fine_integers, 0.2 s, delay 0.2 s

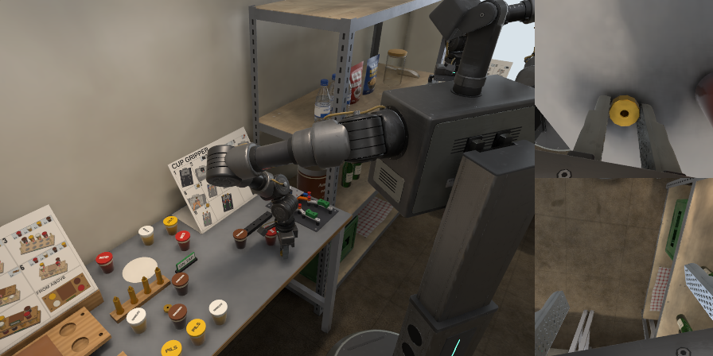R 399 -301 477, 0 0 -100, 63 78 0, 110. L 306 352 19, 0 0 -100, 99 -15 0, 26. Base. Camera -587 713 983, 79 -27 -55, -33 -95 -1
39878,-30096,47667,10427,29632,-73,11000,30596,35176,1943,23851,20425,-44,2640,0,0,0

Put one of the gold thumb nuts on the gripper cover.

39890,-30100,47662,10426,29630,-69,11000,30577,35160,3815,23805,20479,-41,1546,2,4,2
